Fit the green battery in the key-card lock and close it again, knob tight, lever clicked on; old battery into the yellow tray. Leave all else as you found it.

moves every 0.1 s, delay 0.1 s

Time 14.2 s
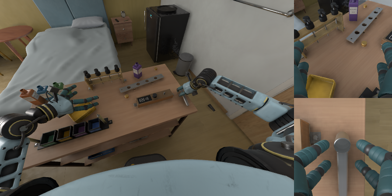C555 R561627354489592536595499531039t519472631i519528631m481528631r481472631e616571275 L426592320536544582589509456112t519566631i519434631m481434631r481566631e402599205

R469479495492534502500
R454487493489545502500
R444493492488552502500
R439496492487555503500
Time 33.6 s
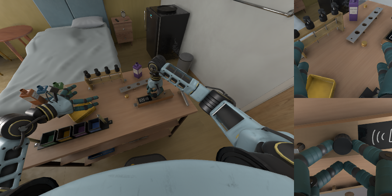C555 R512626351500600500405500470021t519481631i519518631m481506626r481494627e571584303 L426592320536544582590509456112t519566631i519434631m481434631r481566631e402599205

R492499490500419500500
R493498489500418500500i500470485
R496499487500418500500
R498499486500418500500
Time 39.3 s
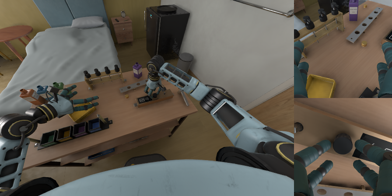C555 R511626350500600500415500447034t519475631i519525631m481525631r481475631e571582304 L426592320536544582589509456112t519566631i519434631m481434631r481566631e402599205

R512500501500570500500
R510499500500556500500
R507500499500536500500
R504499499
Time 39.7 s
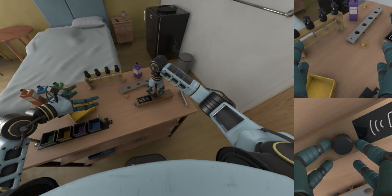C555 R514626351500600500401500517034t519475631i519525631m481525631r481475631e571586302 L426592320536544582589509456112t519566631i519434631m481434631r481566631e402599205

hold
hold
hold
hold
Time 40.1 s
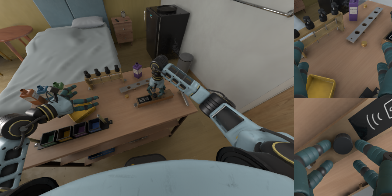C555 R515626351500600500404500528034t519475631i519525631m481525631r481475631e571586301 L426592320536544582589509456112t519566631i519434631m481434631r481566631e402599205

R500500499500499500500t500505500i500495500m500496500r500504500
R500499499500498500500
R499499499500495500500t500505500i500495500m500496500r500504500
R499499500500490500500t500505500i500494500m500496500r500504500
R497500500500479500500t500500499i500495500m500496500r500504500
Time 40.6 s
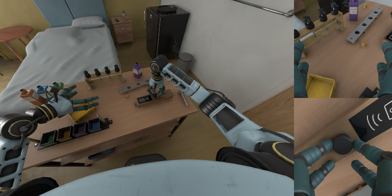C555 R514626351500600500403500525026t519479631i519521631m481521631r481479631e571586301 L426592320536544582589509456112t519566631i519434631m481434631r481566631e402599205

R495500500500466500500t500500499i500499499m500496500r500504500
R492500499500449500500t500505499i500494498m500496499r500503499
R491499497500435500500t500513497i500483494m500487495r500513495
R490499495500426500500t500519493i500474488m500478489r500523489
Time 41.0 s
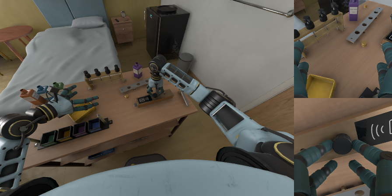C555 R512626351500600500401500488024t519479631i519519631m481516630r481483630e571584303 L426592320536544582590509456112t519566631i519434631m481434631r481566631e402599205

R490499492500421500500t500521491i500470485m500477488r500524488
R492499490500419500500t500521491i500470485m500484491r500516491
R493499488500418501500t500520492m500486493r500513493
R496499487500418501500e506492503
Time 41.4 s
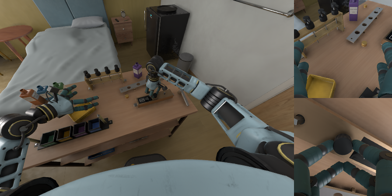C555 R509626349500600500441500419021t519482631i519519631m481506626r481495626e571581305 L426592320536544582590509456112t519566631i519434631m481434631r481566631e402599205

R499499486500418500500e508493502
R502499486500418500500
R504499487500418500500
R507499488500418500500
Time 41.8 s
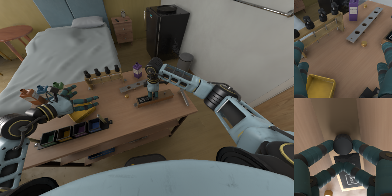C555 R509626345500600500523500403021t519482631i519519631m481505626r481494626e574578306 L426592320536544582590509456112t519566631i519434631m481434631r481566631e402599205

R509499490500418500500
R511499492500418500500
R513499494500418500500
R514499497500418500500
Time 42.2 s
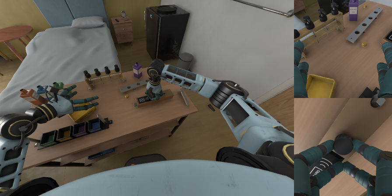C555 R511626342500600500589500454021t519482631i519519631m481505626r481494626e578575306 L426592320536544582589509456112t519566631i519434631m481434631r481566631e402599205

R514499500500418500500
R513499503500418500500
R513499505500418500500
R511499508500418500500
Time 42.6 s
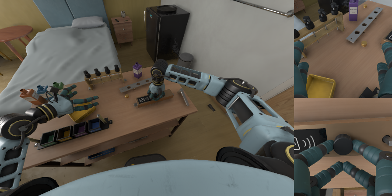C555 R515626342500600500592500538021t519482631i519519631m481505626r481494626e582571306 L426592320536544582589509456112t519566631i519434631m481434631r481566631e402599205

R509499510500418500500
R507499511500418500500
R504499512500418500500
R501499513500418500500
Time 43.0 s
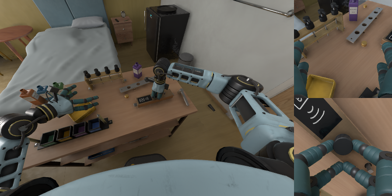C555 R517626345500600500531500595021t519482631i519519631m481505626r481494626e584568306 L426592320536544582589509456112t519566631i519434631m481434631r481566631e402599205

R499499513500420500500
R497499511500430500500
R496499508500444500500
R497499505500464500500
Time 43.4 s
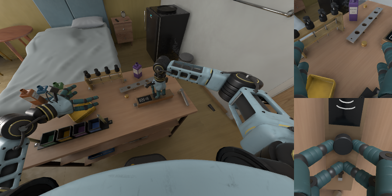C555 R517626349500600500453500588021t519482631i519519631m481505626r481494626e582565308 L426592320536544582590509456112t519566631i519434631m481434631r481566631e402599205

hold
hold
hold
hold
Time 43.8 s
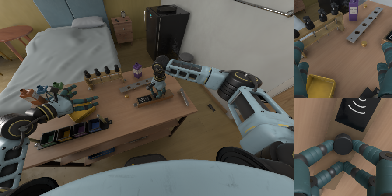C555 R517626350500600500434500575021t519482631i519519631m481505626r481494626e581564308 L426592320536544582589509456112t519566631i519434631m481434631r481566631e402599205

hold
R500499499500503500500t500515495i500476490m500490495r500510495
R501499499500508500500t500505498i500492497m500496498r500504498
R502499497500519500500t500499500i500501500m500501500r500499500
R503499495500532500500t500497500i500503500m500503500r500497500
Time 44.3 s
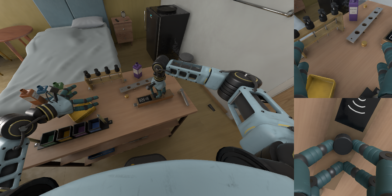C555 R517626350500600500435500576022t519481631i519519631m481506626r481494626e581564308 L426592320536544582589509456112t519566631i519434631m481434631r481566631e402599205

R504499491501550500500t500496500i500505500m500505500r500495500
R503499489501565500500t500494500i500507500m500512503r500488503
R502500487500575500500t500496500i500504500m500514504r500487504
R500500486500580501500t500499500m500512504r500488504
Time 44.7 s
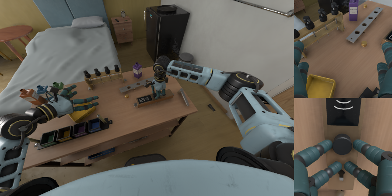C555 R518625348500600500473500596031t519476631i519523631m481511627r481489627e583565308 L426592320536544582589509456112t519566631i519434631m481434631r481566631e402599205

R498500487500582501500m500508502r500492502
R495500488500582500500m500505501r500495501e499513496
R492499489500583500500
R490500491500583500500
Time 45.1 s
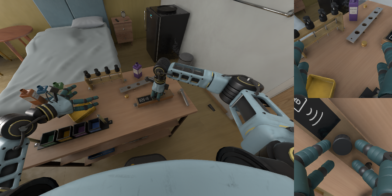C555 R517625344500600500554500584035t519475631i519525631m481523631r481477631e584568306 L426592320536544582589509456112t519566631i519434631m481434631r481566631e402599205

R489500494500583500500r500499500
R488500496500583500500m500501500r500499500
R487500499500582500500
R488499502500583500500
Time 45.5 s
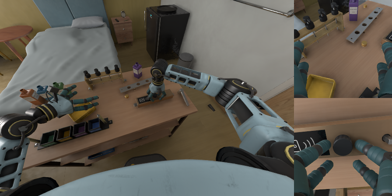C555 R514626342500600500599500513035t519475631i519525631m481524631r481476631e581572306 L426592320536544582589509456112t519566631i519434631m481434631r481566631e402599205

R489499504500583500500
R490499507500583500500
R493500509500582500500
R494500510500582500500
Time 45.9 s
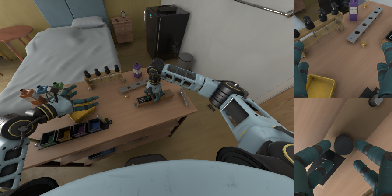C555 R510625343500600500574500432035t519475631i519525631m481525631r481475631e577575306 L426592320536544582590509456112t519566631i519434631m481434631r481566631e402599205

R497499512501583500500
R500500511500583500500e487512497
R503499512501583500500
R505500511500582500500
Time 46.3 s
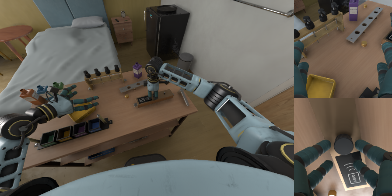C555 R509626347500600500496500400035t519475631i519525631m481525631r481475631e573578306 L426592320536544582590509456112t519566631i519434631m481434631r481566631e402599205

R508500509500582500500
R510500507500582500500
R512499505500583500500
R513499503500581500500
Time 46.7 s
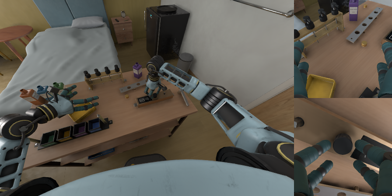C555 R510626350500600500421500438035t519475631i519525631m481525631r481475631e571582304 L426592320536544582590509456112t519566631i519434631m481434631r481566631e402599205

R512500501500570500500
R510500500500556500500
R507500499500536500500
R504500499500520499500
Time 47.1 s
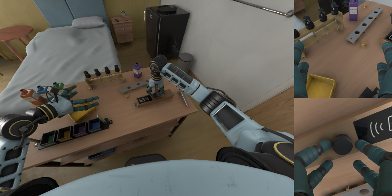C555 R514626351500600500401500511035t519475631i519525631m481525631r481475631e571585302 L426592320536544582589509456112t519566631i519434631m481434631r481566631e402599205

hold
hold
hold
hold
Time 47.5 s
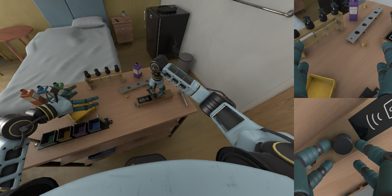C555 R514626351500600500404500528035t519475631i519525631m481525631r481475631e571586302 L426592320536544582589509456112t519566631i519434631m481434631r481566631e402599205

R500499499500499501500t500505500i500495500m500495500r500504500
R500499499500497501500
R500499499500494500500t500505500i500495500r500504500
R499499500500489500500i500495500m500495500r500504500
R497499500501479500500t500499500i500495500m500496500r500504500
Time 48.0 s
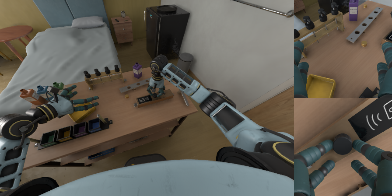C555 R514626351500600500403500526026t519479631i519521631m481521631r481479631e571586302 L426592320536544582589509456112t519566631i519434631m481434631r481566631e402599205

R495499500500467500500t500499500i500499500m500496500r500504500
R493500498500450500500t500504499i500495498m500496499r500504499
R491500497500435500500t500512496i500484494m500486495r500513495e498492506
R490499495500425500500t500518493i500474488m500477489r500522489
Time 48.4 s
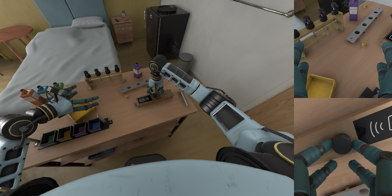C555 R513626351500600500400500497025t519479631i519520631m481516631r481483631e571584303 L426592320536544582590509456112t519566631i519434631m481434631r481566631e402599205

R490499493500421500500t500519492i500471486m500477488r500523488
R491499490500419500500t500519492i500470485r500516491
R493499489500418500500m500486492
R496499487500418500500t500519493r500514493
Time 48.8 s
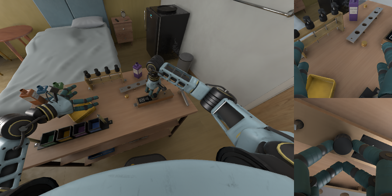C555 R510626349500600500433500426021t519481630i519518631m481505626r481494626e571581305 L426592320536544582590509456112t519566631i519434631m481434631r481566631e402599205

R499499486500418500500
R502499487500418500500
R504499487499418500500
R507499488499417500500
